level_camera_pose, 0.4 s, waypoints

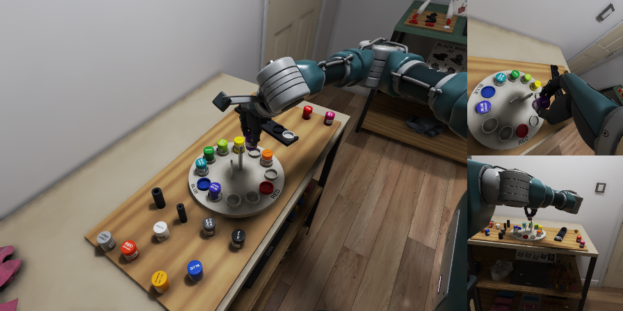R 38 435 503, 0 100 0, -24 0 97, 22, tips 15 28 124, 24 65 125, 6 65 125, -10 43 56, -22 42 51. Base. Camera 609, -1 71 71, 100 1 0
R509609376500600500476500597022t500500500i500500500m500500500r500500500l500500500 B500500500

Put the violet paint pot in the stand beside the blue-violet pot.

R499612356500600500476500597008t503527490i498485495m499486494l501499500
